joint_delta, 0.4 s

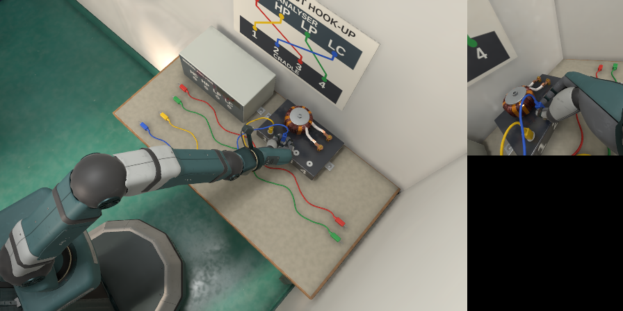R joints 6 43 98 -20 73, 770 -36 82, 64 51 -57, 55 -83 -12, 2, tips 13 34 125, 16 59 125, 7 44 68. Torso joints 555. Camera 427 -319 1087, 18 30 -94, 84 -54 -2

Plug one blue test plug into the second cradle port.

R499508497504520498t501504499i500496499m500500500
